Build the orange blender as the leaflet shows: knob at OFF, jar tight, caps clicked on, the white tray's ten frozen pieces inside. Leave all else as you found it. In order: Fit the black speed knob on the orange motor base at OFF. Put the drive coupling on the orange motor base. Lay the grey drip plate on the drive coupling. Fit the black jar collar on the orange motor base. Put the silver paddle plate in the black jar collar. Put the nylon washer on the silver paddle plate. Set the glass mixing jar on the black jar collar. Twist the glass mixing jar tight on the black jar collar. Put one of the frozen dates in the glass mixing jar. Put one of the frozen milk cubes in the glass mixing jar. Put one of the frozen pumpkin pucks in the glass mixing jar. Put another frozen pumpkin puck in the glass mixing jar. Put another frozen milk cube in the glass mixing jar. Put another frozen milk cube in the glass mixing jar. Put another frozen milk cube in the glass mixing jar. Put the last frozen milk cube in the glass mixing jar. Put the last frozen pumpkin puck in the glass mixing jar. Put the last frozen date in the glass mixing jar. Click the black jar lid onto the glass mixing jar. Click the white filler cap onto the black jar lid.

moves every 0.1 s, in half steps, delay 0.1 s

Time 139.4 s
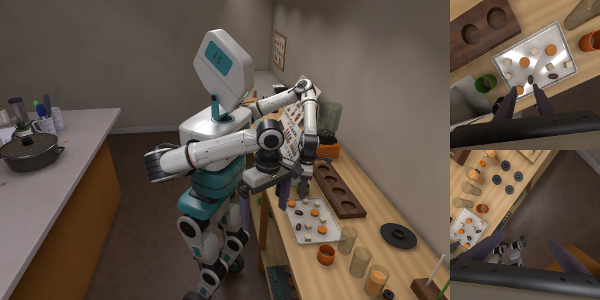C530 R520639398500600500416500445128e450598407 L577702494500600501474501404044e587604561

L497530497
hold
hold
L500498500
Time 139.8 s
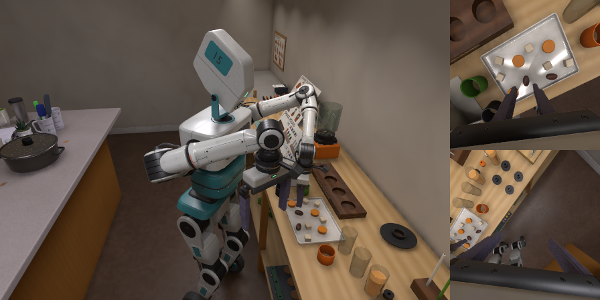C530 R520639398500600500416500445128e450598407 L575709492500600500473500404044e587607557

hold
hold
hold
L501504498500506500500
L503506497500510500500
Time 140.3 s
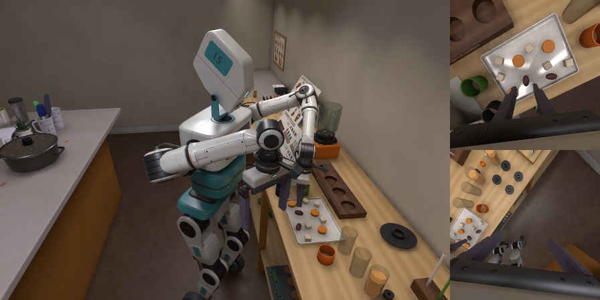C530 R520639398500600500416500445128e450598407 L575709491500600500472500404044e587607557

L504510495500516500500e499504491
L504512493500520500500
L504510493500516500500
L502510494500512500500
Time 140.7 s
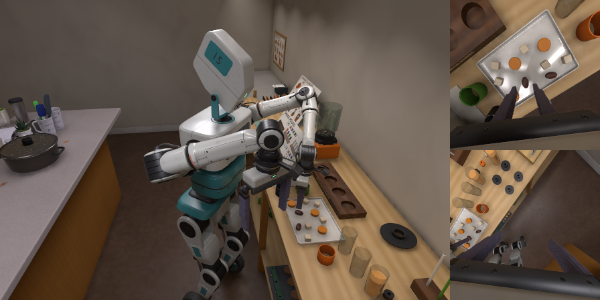C530 R520639398500600500416500445128e450598407 L576711490500600500461500408044e588608556

L501526498
L500542500
L500550500
L502546501
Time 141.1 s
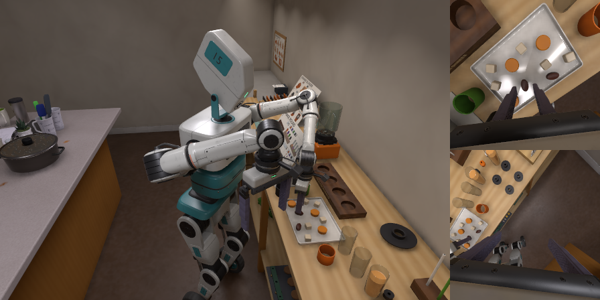C530 R520639398500600500416500445128e450598407 L576718490500600500457500410044e588612554

L500534500
L500518500500500500476
L500510500
hold
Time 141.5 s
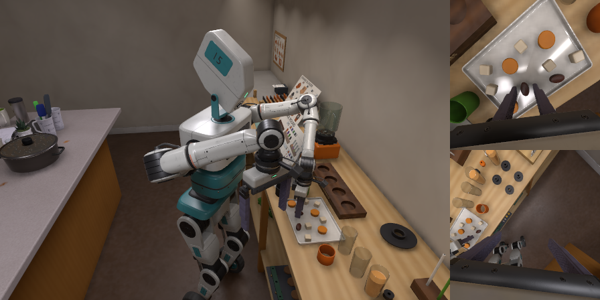C530 R520639398500600500416500445128e450598407 L576724490500600500457500410044e589616552

hold
L500500500
L500500500500500500495
hold
hold
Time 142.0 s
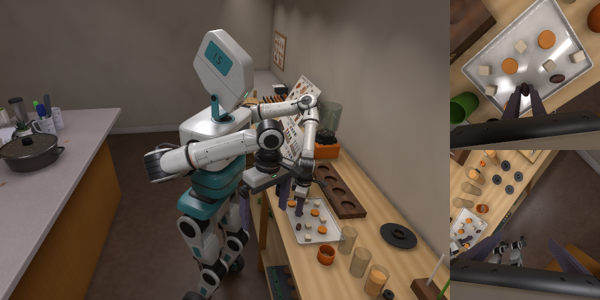C530 R520639398500600500416500445128e450598407 L576725490500600500457500410022e589616551

hold
L500476500
L501446503e493466515
L504418508500496500500
L505402516500490500500
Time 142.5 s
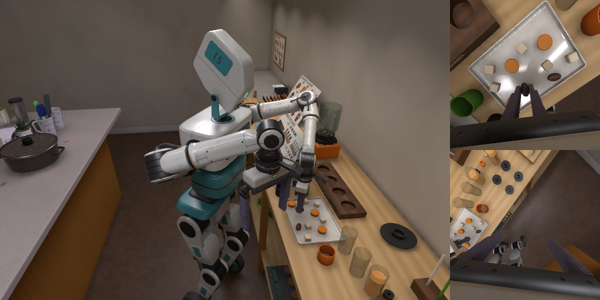C530 R520639398500600500416500445128e450598407 L576717490500600500458500409022e589613553

L510396522502488501500
L510394522502488501500e485450546
L510394520502488501500e482452544
L510396522502488501500e480456542
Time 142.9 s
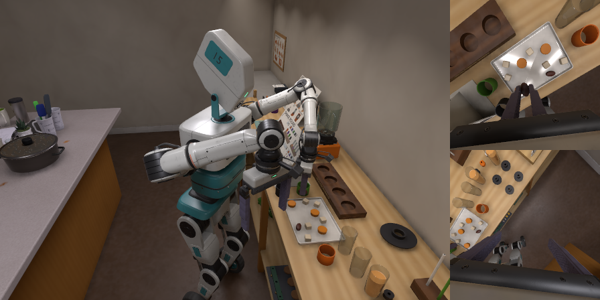C530 R520639398500600500416500445128e450598407 L578694495500600500466500406022e586602564

L512396523500486500500
L512394523500486500500
L512398527502488501500
L516402535502486501500e478470537
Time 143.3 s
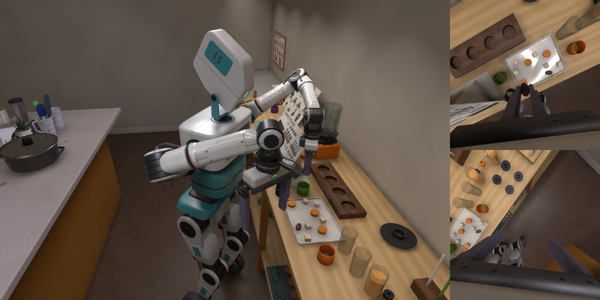C530 R520639398500600500416500445128e450598407 L581670500500600500475500403022e582593573

L523406545502484501500e477472545
L528414555500486500500e480482550
L533426567500486500500e484492558
L538440579502484501500e487500561
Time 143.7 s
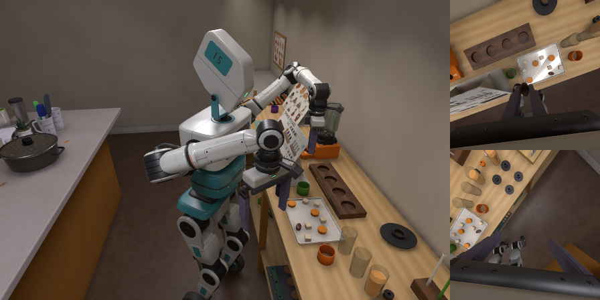C530 R520639398500600500416500445128e450598407 L585652509500600500485500401022e578588584

L543454587503484499500e489508566
L546468592503484499500e491516567
L547482595502486501500e493522567
L547492597502488501500e494528565
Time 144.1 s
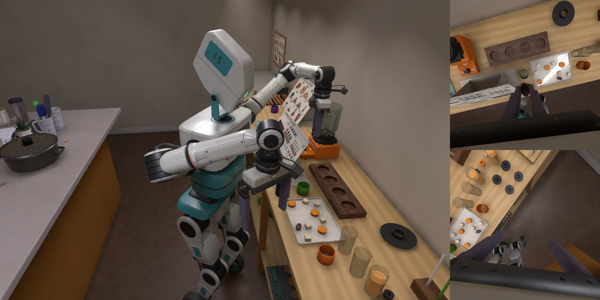C530 R520639398500600500416500445128e450598407 L594642527500600500497500400022e575590598

L548498598503486499500e492532563
L548500598503486499500e492536558
L548500598501488498500e491536554
L548502598503488499500e489536547
